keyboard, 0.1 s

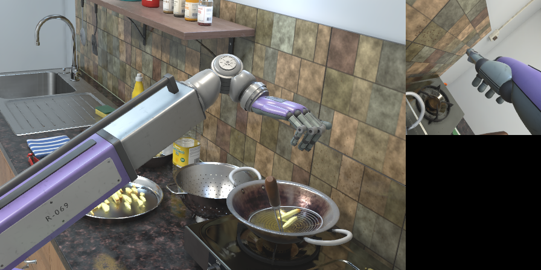R 222 401 951, 32 87 -37, 76 -47 -45, 0, tips 65 96 80, 22 66 104, 5 67 109, -12 62 104, -29 57 91. Camera 799, 2 37 93, 100 -6 0

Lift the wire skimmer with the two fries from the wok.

> a1 f6 s5 k3 q2 j2
